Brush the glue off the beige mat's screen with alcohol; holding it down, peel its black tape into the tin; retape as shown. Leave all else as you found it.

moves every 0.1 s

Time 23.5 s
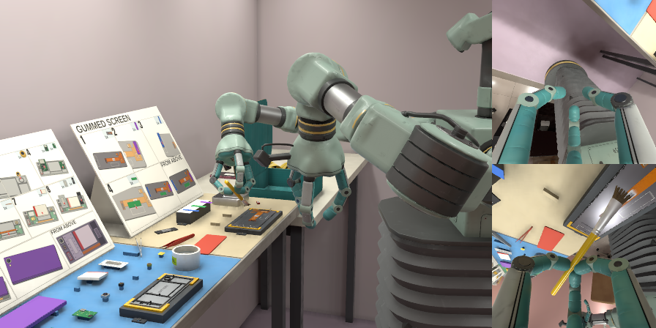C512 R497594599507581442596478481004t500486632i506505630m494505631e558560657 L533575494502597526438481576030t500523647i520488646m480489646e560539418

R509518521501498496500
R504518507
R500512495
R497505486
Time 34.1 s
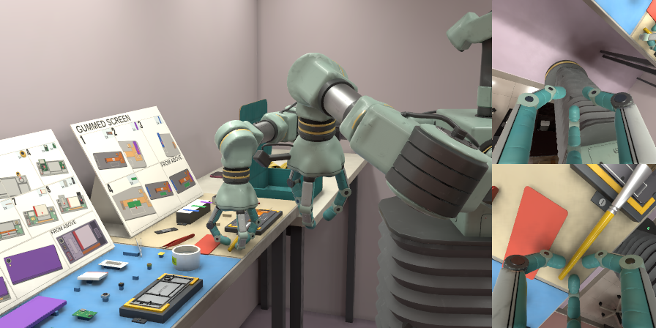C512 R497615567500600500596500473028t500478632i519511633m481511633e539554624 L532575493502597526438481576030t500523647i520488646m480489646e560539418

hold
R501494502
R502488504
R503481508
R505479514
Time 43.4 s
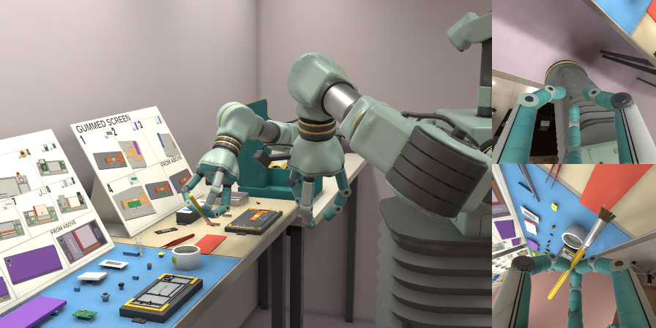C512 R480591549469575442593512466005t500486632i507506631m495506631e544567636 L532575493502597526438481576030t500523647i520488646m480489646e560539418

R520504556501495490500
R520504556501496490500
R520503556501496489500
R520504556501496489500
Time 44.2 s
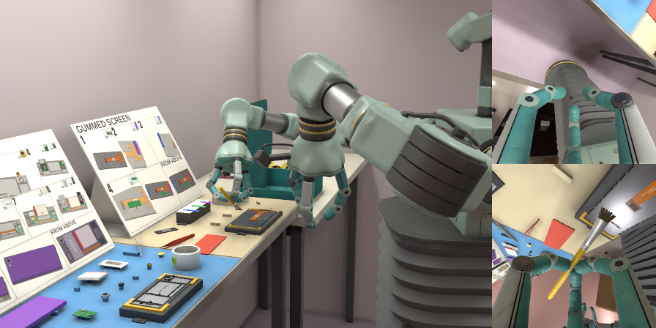C512 R494595588495581441597489476005t500486632i507506631m495506631e558564657 L532575494502597526438481576030t500523647i520488646m480489646e560539418

R520505554501496490500
R518509546501496491500
R515514537501497493500
R509518521
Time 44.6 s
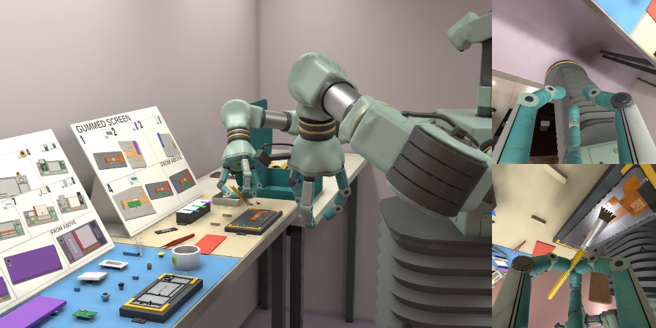C512 R501599608508581442596477482005t500486632i507506631m495506631e563562662 L533575494502597526438481576030t500523647i520488646m480489646e560539418

R504518508
R500512494
R497505486
R493501476
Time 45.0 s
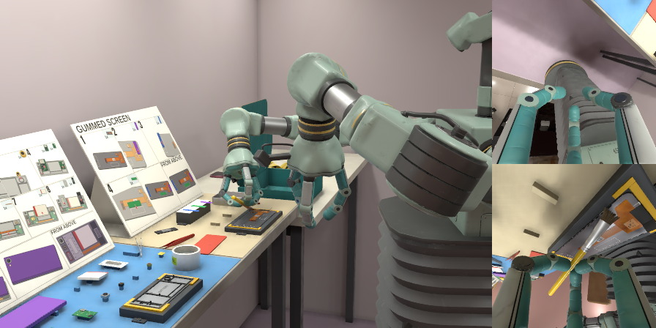C512 R502604608510581442595476482004t500486632i507506631m495506631e563564662 L532575494502597526438481576030t500523647i520488646m480489646e560539418

R491499469
R489499464
R488499463500500500500
R488499463
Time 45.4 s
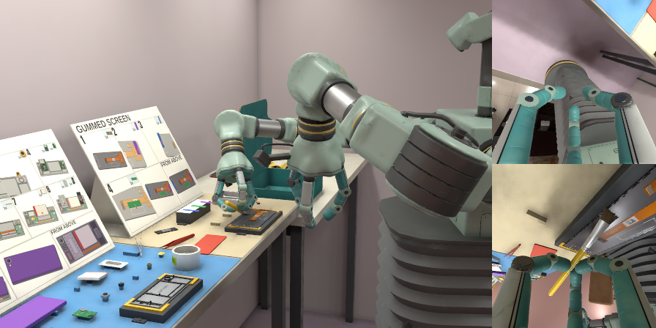C512 R498604599510581442595476482004t500486631i507506631m496506631e557565656 L532575494502597526438481576030t500523647i520488646m480489646e560539418

R488499463
R488499463
R489498464
R491498470
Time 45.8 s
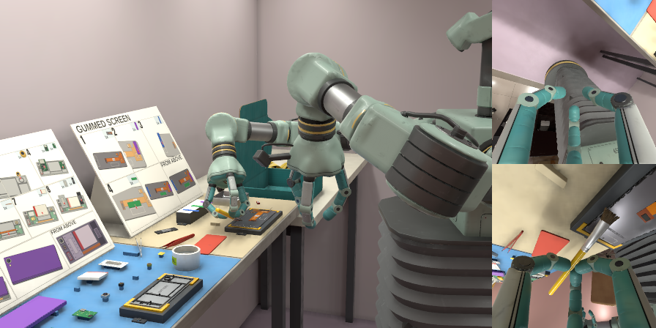C512 R493604584510581443595475482004t500486631i507506631m496506631e551566647 L532575494502597526438481576030t500523647i520488646m480489646e560539418

R494499478
R499499493
R504499507
R509499522
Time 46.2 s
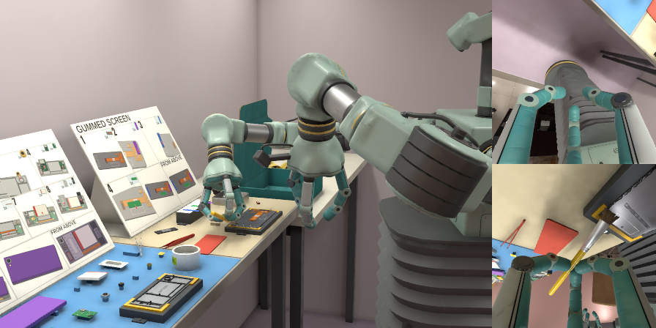C512 R491604579510581443595475482004t500486631i507506631m496506631e549566645 L532575493502597526438481576030t500523647i520488646m480489646e560539418

R512499531
R514499536
R514499537
R514500537
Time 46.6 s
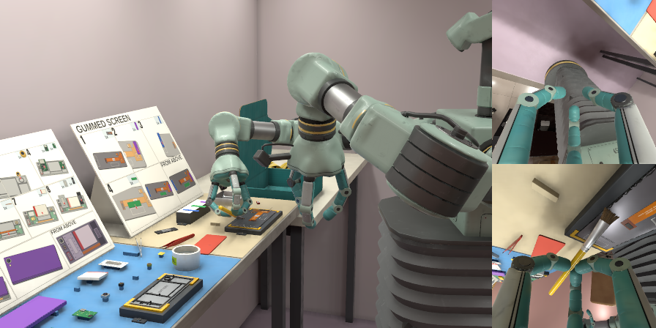C512 R496604591510581442595476482004t500486631i507506631m496506631e554565652 L533575494502597526438481576030t500523647i520488646m480489646e560539418

R514500536
R515499536
R514499536
R512499530
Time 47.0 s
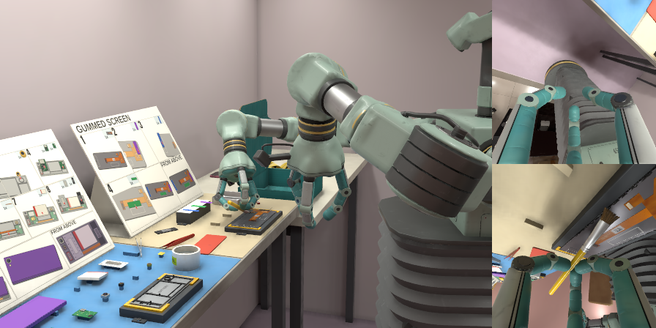C512 R500604604510581442595476482004t500486631i507506631m496506631e561565660 L532575494502597526438481576030t500523647i520488646m480489646e560539418

R509499522
R504499507
R499499493
R494499478e486507486
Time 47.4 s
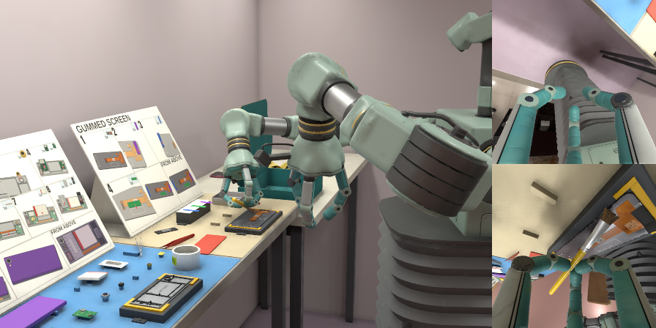C512 R502605608510581442595475482004t500486631i507506631m496506631e563564662 L533575494502597526438481576030t500523647i520488646m480489646e560539418

R490499469e480507480
R488499464
R488499463
R489499463
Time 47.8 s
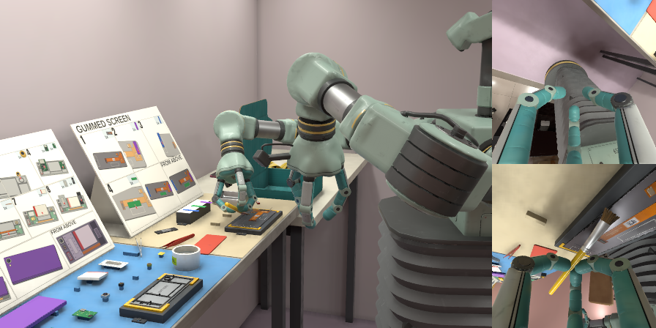C512 R498605599510581442595475482004t500486631i507506631m496506631e557566656 L532575494502597526438481576030t500523647i520488646m480489646e560539418

R489499463
R489499463
R488499464
R490499469
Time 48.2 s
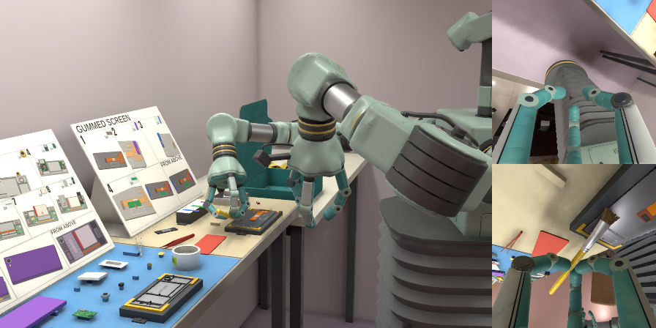C512 R494605586510581443595475482004t500486631i507506631m496506631e551567647 L532575494502597526438481576030t500523647i520488646m480489646e560539418

R493499476
R497499486
hold
hold
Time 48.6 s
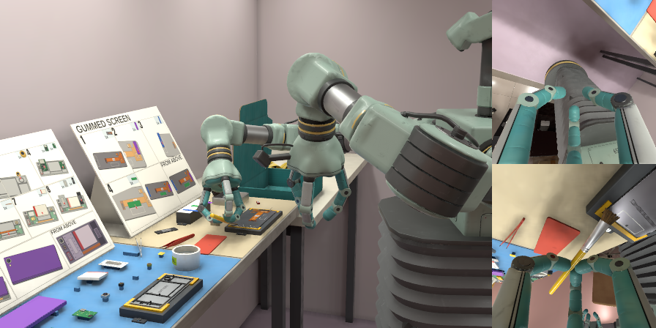C512 R491605578510581443595475482004t500486631i507506631m496506631e548567643 L532575493502597526438481576030t500523647i520488646m480489646e560539418

hold
hold
hold
R501499500
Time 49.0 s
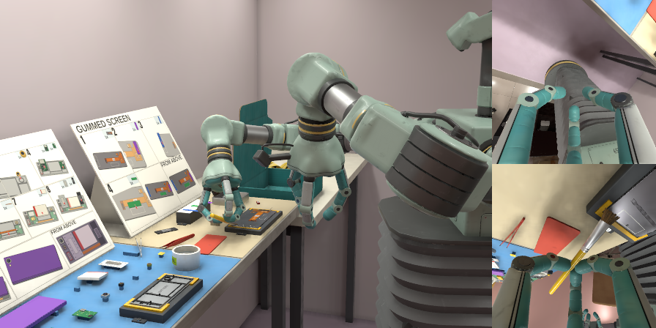C512 R491605578510581442595475482004t500486631i507506631m496506631e548567643 L532575493502597526438481576030t500523647i520488646m480489646e560539418

hold
hold
R502492499
R504486499501502502500
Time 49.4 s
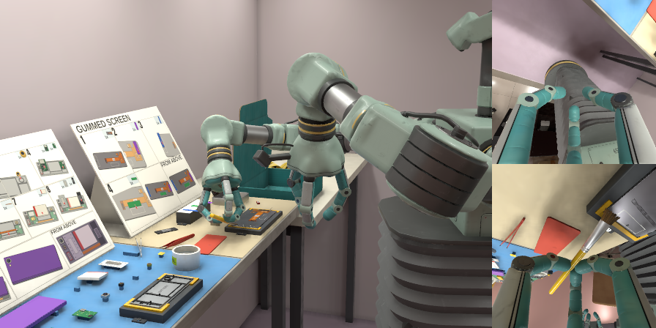C512 R491604578510581442595475482004t500486631i507506631m496506631e548567643 L532575493502597526438481576030t500523647i520488646m480489646e560539418

R508483498503505507500
R512485498504508513500
R515490497505510517500
R516494497506512518500
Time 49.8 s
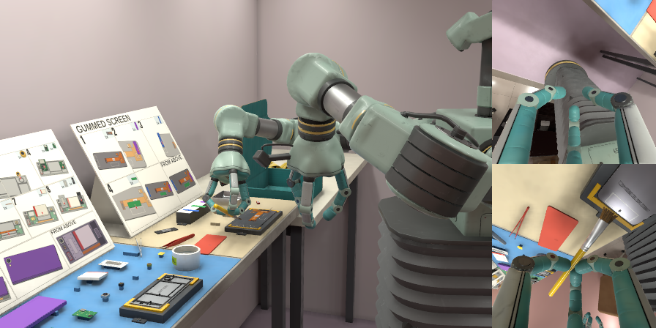C512 R493600577499584445596485475004t500486631i507506631m496506631e552566649 L532575493502597526438481576030t500523647i520488646m480489646e560539418

R516496496506512518500
R516497495506512517500
R516497495506511517500
R516499495506511517500
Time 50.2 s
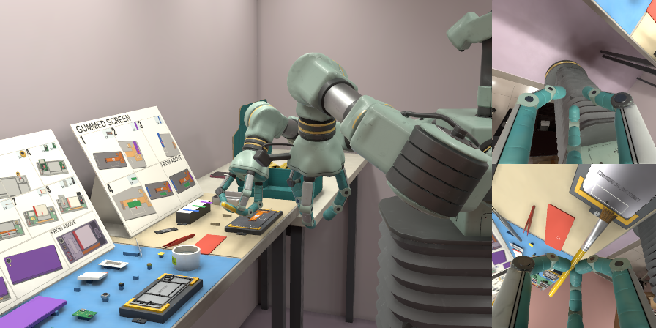C512 R498599576470584456591511460004t500486631i507506631m496506631e557567656 L533575494502597526438481576030t500523647i520488646m480489646e560539418

R515504495505510516500
R513509496504509514500
R508514497503506510500
R504516499
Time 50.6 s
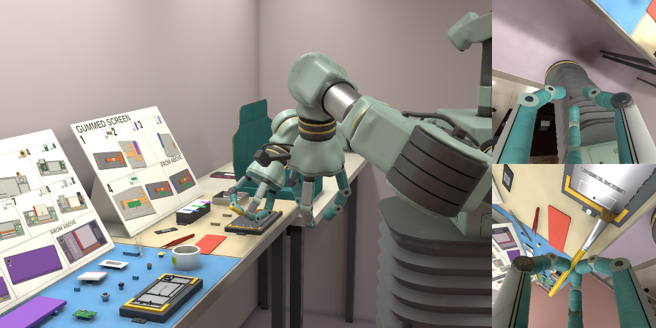C512 R502602574451580465582529451004t500486631i507506631m496506631e559569658 L533575493502597526438481576030t500523647i520488646m480489646e560539418

R503511505
R505505512
R509501523
R512500530
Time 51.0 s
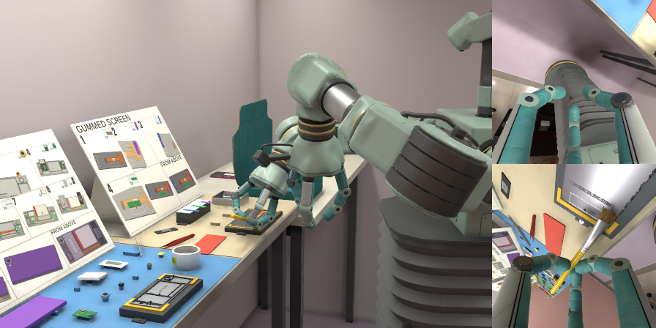C512 R503605578450579466582530451004t500486631i507506631m496506631e562571660 L532575493502597526438481576030t500523647i520488646m480489646e560539418

R514499535
R514499536
R514499537
R513499537
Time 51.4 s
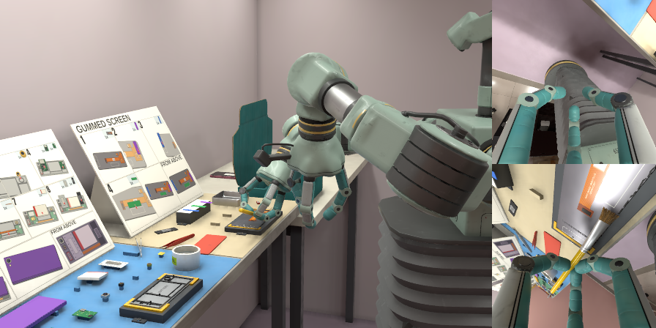C512 R507605588450579466582530451004t500486631i507506631m496506631e573571669 L533575494502597526438481576030t500523647i520488646m480489646e560539418

R513500536
R513500535
R511499530
R509499522
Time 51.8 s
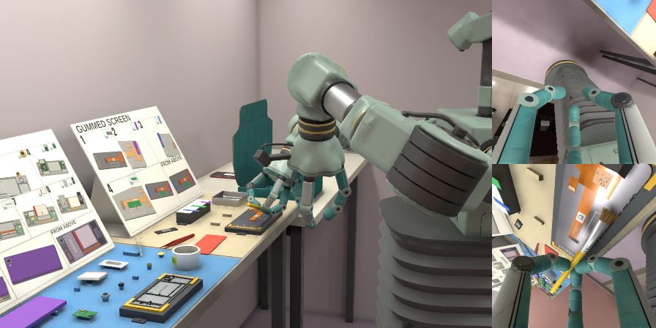C512 R511605601450579466582530451004t500486631i507506631m496506631e585570676 L533575494502597526438481576030t500523647i520488646m480489646e560539418

R504499507
R498500492
R493499478e478501489
R490499469
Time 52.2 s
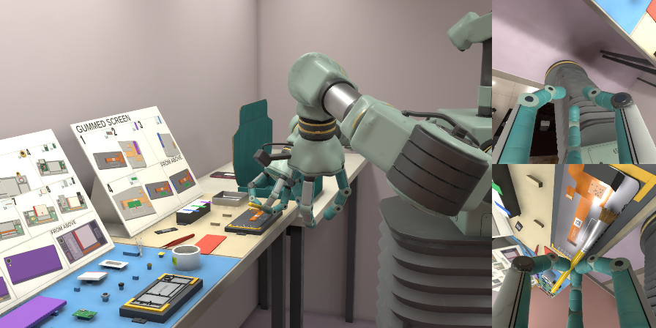C512 R512605603450579465582530451004t500486631i507506631m496506631e585570676 L533575494502597526438481576030t500523647i520488646m480489646e560539418

R488499464
R488499462
R488499462
R488499463
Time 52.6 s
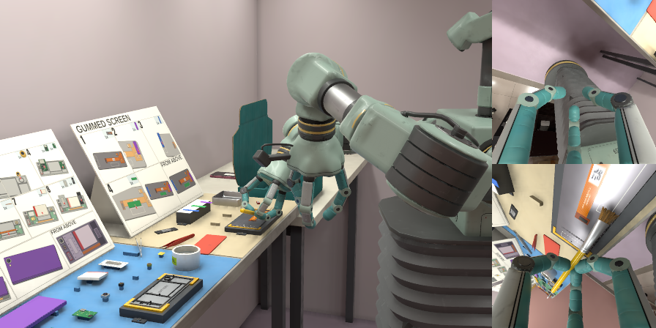C512 R507605589450579466582530451004t500486631i507506631m496506631e572571669 L532575494502597526438481576030t500523647i520488646m480489646e560539418

R488499463499501501500
R488499465
R491499469
R493499478
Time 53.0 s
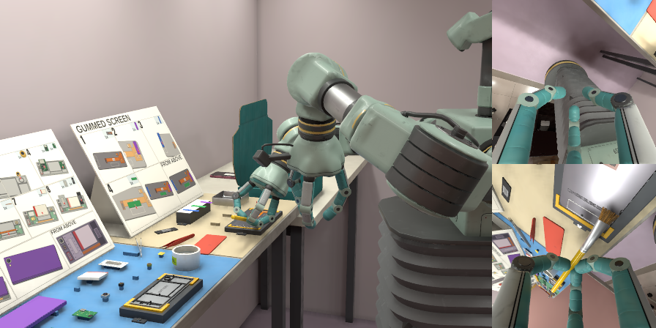C512 R502605577449579466581530450004t500486631i507506631m496506631e562572660 L532575494502597526438481576030t500523647i520488646m480489646e560539418

R499499492
R503499507
R509499522
R512499531
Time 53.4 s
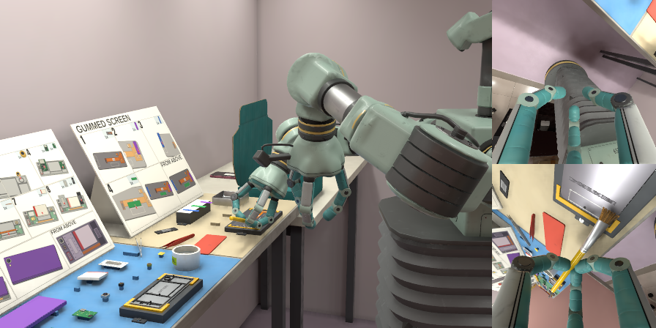C512 R502605576449579466581531450004t500486631i507506631m496506631e562572660 L532575493502597526438481576030t500523647i520488646m480489646e560539418

R514499536e529495526
R514500537e532495527
R514499537e532496524
R513500537
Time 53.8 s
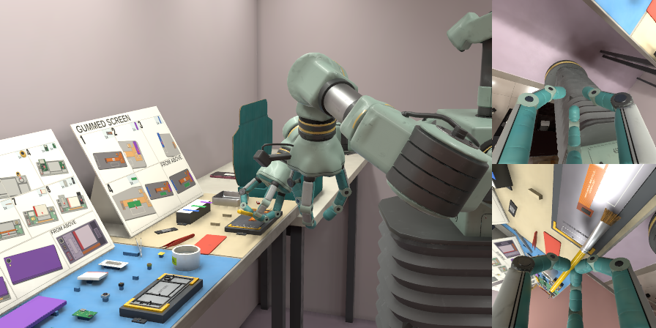C512 R507606590449579466581531450004t500486631i507506631m496506631e573571669 L533575494502597526438481576030t500523647i520488646m480489646e560539418

R513499537
R513499536
R512499531
R509499523
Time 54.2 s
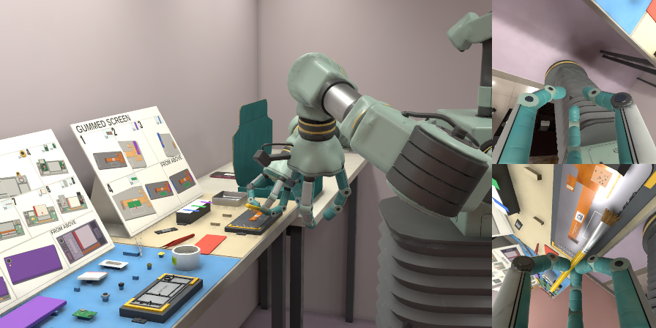C512 R511606601449579465581530450004t500486632i507506631m496506631e585570676 L533575494502597526438481576030t500523647i520488646m480489646e560539418

R505499513
hold
hold
R501499500
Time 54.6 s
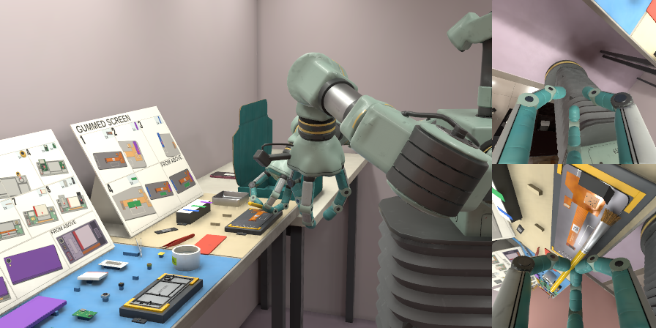C512 R513606605449579465581530450004t500486632i507506631m496506631e588569678 L532575494502597526438481576030t500523647i520488646m480489646e560539418

hold
R501498500
R501493500
R499487500501499499500
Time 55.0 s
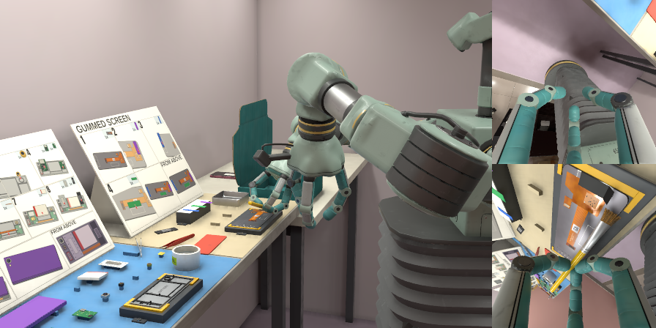C512 R513605605449579465581530450004t500486631i507506631m496506631e588569678 L533575494502597526438481576030t500523647i520488646m480489646e560539418

R494482500505498494500
R489480499509497488500
R486481498513497483500
R485483497514497482500
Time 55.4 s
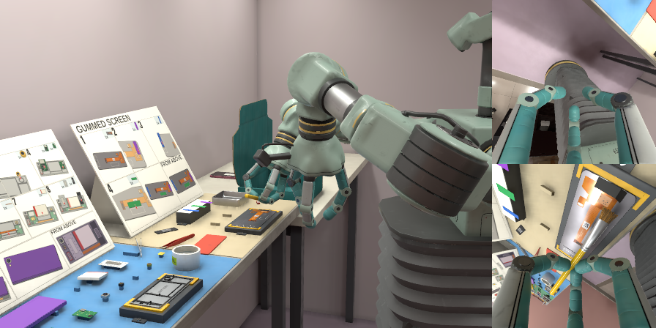C512 R510600606457585470585526454004t500486631i507506631m496506631e579564674 L533575494502597526438481576030t500523647i520488646m480489646e560539418

R485485498515496481500
R485486498515496481500
R485486499515496481500
R485486499514497482500
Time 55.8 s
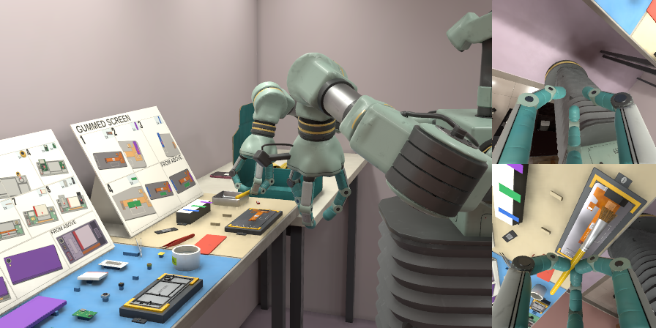C512 R505596606483598486592511462004t500486632i507506631m496506631e564552662 L532575494502597526438481576030t500523647i520488646m480489646e560539418

R486487499512497485500
R489489499510498488500
R494493499507498492500
hold
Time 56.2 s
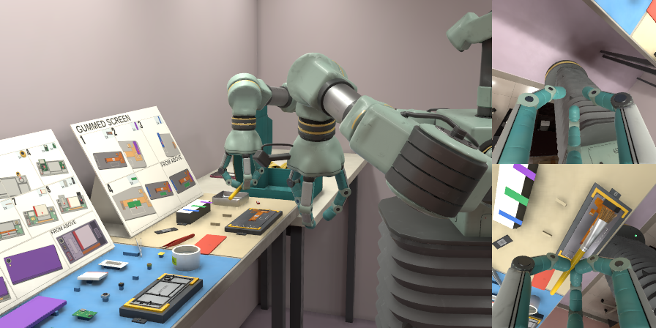C512 R501592606499600499594500466004t500486632i507506631m496506631e555543651 L532575493502597526438481576030t500523647i520488646m480489646e560539418

hold
hold
hold
R498501503499501501500
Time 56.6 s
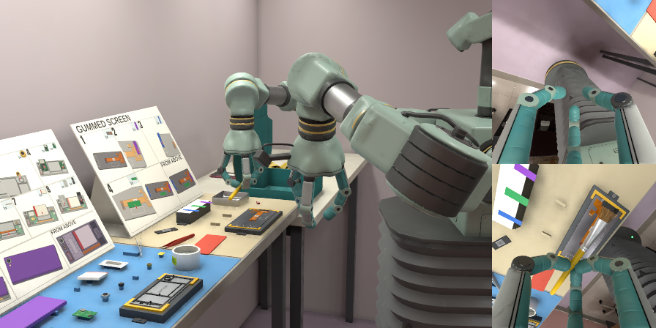C512 R501592606500600500594500466004t500486632i507506631m496506631e555542650 L533575494502597526438481576030t500523647i520488646m480489646e560539418

R493505505497501502500
R486510510495501502500
R480516514492502503500
R475521518490502504500
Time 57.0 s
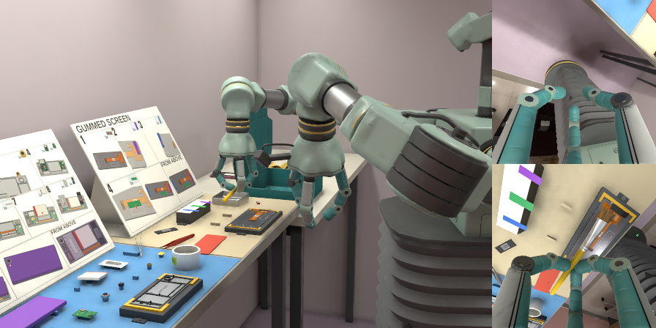C512 R497594608499600496594500465004t500486632i507506631m496506631e555546651 L533575493502597526438481576030t500523647i520488646m480489646e560539418

R473527520489503504500
R478530516491502504500
R486532511
R494530505
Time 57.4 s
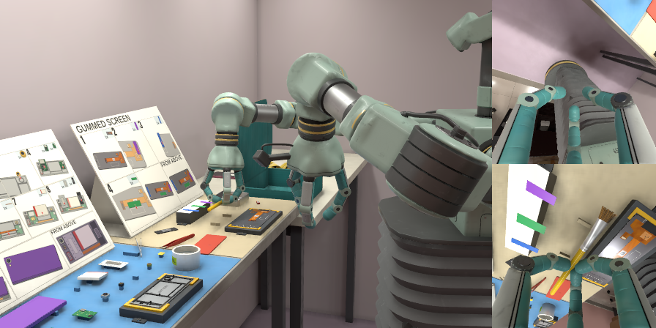C512 R488606614494598484593499463004t500486632i507506631m496506631e555555653 L532575494502597526438481576030t500523647i520488646m480489646e560539418

R499526502499500501500
R501520500
R501514500
R501508500
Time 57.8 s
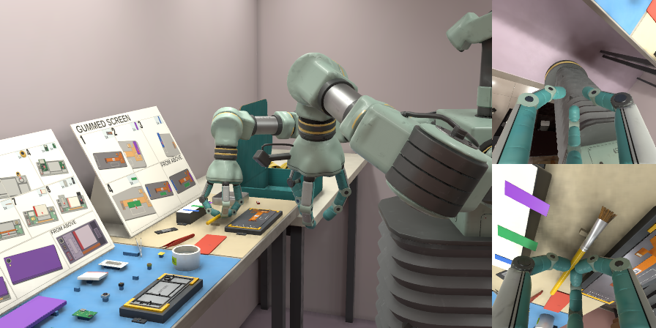C512 R487613614494598483593500463004t500486632i507506631m496506631e555560654 L533575494502597526438481576030t500523647i520488646m480489646e560539418

hold
Rm512489487
hold
hold
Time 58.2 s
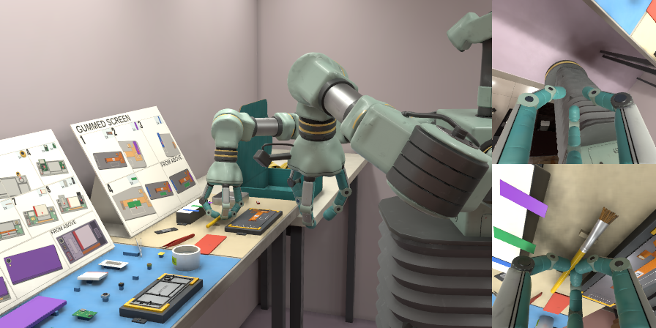C512 R487614614493598483593500463004t500486632i507506631m496506631e555560654 L533575493502597526438481576030t500523647i520488646m480489646e560539418

Rt500510493i490492490m510491489
Rt500504497i498497496m501496495
Rt500496500i507502500m490502500
Rt500493501i510504502m487505501
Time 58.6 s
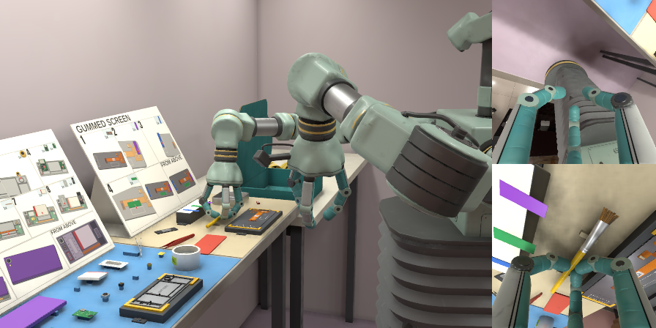C512 R487615614493598483593500463007t500485631i508507630m494507630e555560654 L532575494502597526438481576030t500523647i520488646m480489646e560539418

Rt500493502i510504503m487504502
Ri507503503m492503502
Rt500499501i503501501m497501501
hold
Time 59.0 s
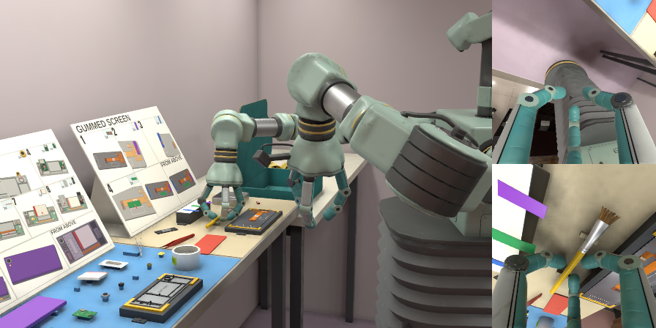C512 R487615614493598483593500463026t500479633i518510633m482510632e555561654 L532575494502597526438481576030t500523647i520488646m480489646e560539418

Rt500501500
hold
hold
R501492500 L500500506501501500500t500494500i496502500m504502500
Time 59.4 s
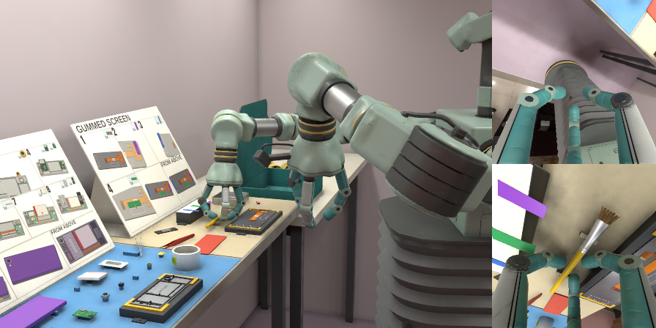C512 R487615614493598483593500463025t500479633i518510633m482511632e555561654 L532575494502597526438481576030t500523647i520488646m480489646e560539418

R502485500t500503500i497499500m502498500 L499501513501503501500
R503473501t500503498i495498497m504497498 L496504524502506502500t500494500i496503500m504502500
R508468503501500500500t500502500i498499500m502499500 L494506534503509502500t500494500i496503500m504502500
R523473509505500501500t500503498i495497497m505497497 L491509545504511503500t500495500i496503500m504502500
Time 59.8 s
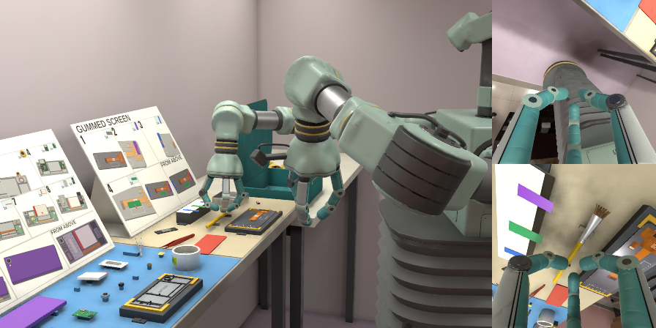C512 R488608614493598483593500463019t500482632i515509631m485508632e556556654 L531576501502596528443478579019t500516647i516491647m484491646e556540422

R539485516508499502500t500499501i501500501m499501501 L490510553505513503500t500494500i496502500m504502500
R551495522510499504500t500500501m499501501 L489510557506514504500t500495500i496502500m504502500
R556500524511499504500t500499501m498501502 L489510558506514504500i496502500m504502500
R553501523511499503500 L489510558506514504500t500498499i499501499m501501499
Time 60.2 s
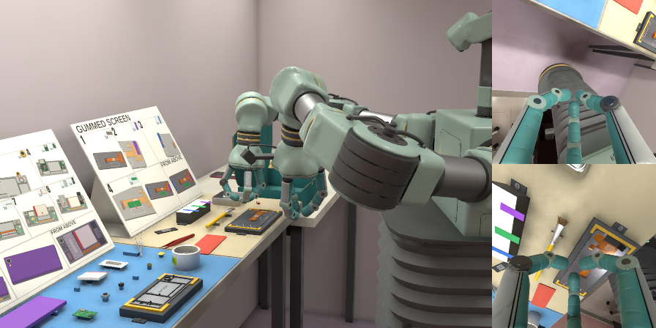C512 R503605621489599494593508464019t500482633i515508632m485509632e567553665 L527580520504594533458472586008t500510647i511493647m489494647e544542435

R547502519509499502500 L489511557506514504500t500494497i493504496m507504496
R536501515507499501500 L488512557506514504500t500501500i498501500m502501500
R526501510505499501500 L488512557506514504500t500497498i495503498m505503498
R514499505 L488511557506514504500t500497498
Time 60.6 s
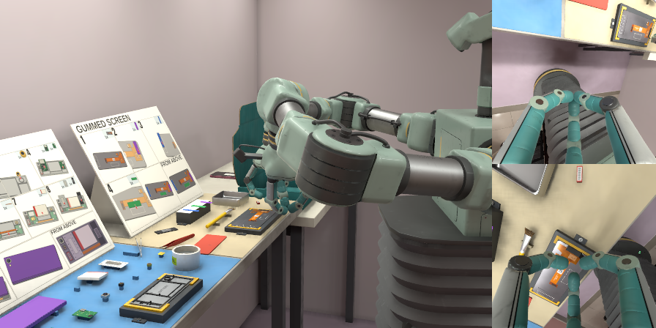C512 R516605627487599503593513466020t500482632i515509632m484509633e577553672 L523584538506592538472465590002t500508646i508495645m492495645e534545451

L488511556506514504500t500492496i491505494m509505494
L488510556506514504500t500498500i498501499m502501499
L489511556507514505500t500499500i499500500m501500500
L489511556507514505500
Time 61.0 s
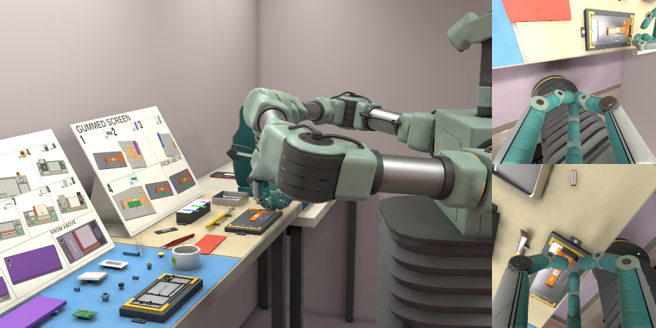C512 R518606628487599504593514467020t500482632i515509632m484509633e578553673 L518589561509590543492458590000t500507646i507495645m493495645e528549468

L489511556506514504500t500502501i501500502m499500502
L488510556506514504500i501500501m499500501
L488510557506514504500
L488511557506514504500
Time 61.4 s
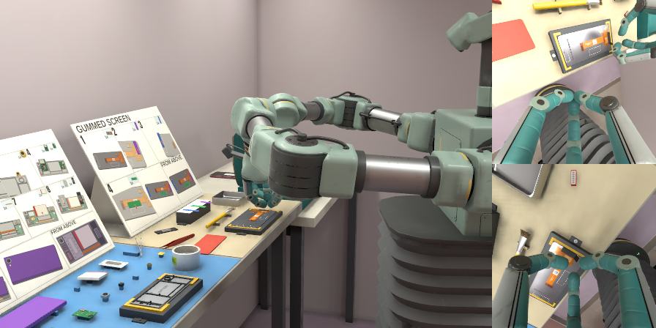C512 R518606628487599504593514467020t500482632i515509632m484509633e578553673 L514593581514587547509451587003t500509647i508495646m492495647e526552487

L489512556506514504500
L491514553506513504500
L493517548505511504500
L497523536504507503500
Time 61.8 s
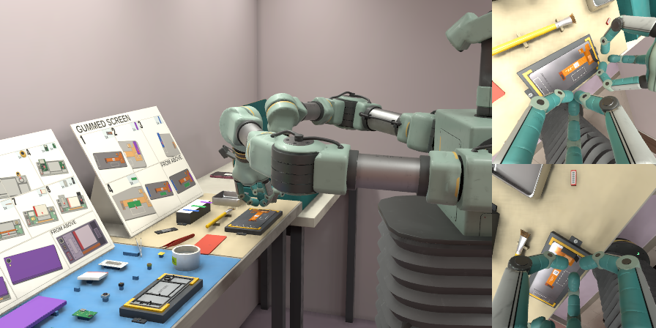C512 R518606628487599504593514467020t500482632i515509632m484509633e578553673 L510598601518585550525447581003t500509647i508495646m492495646e528556507

L501527524
L503525512
L503519505
L502510501
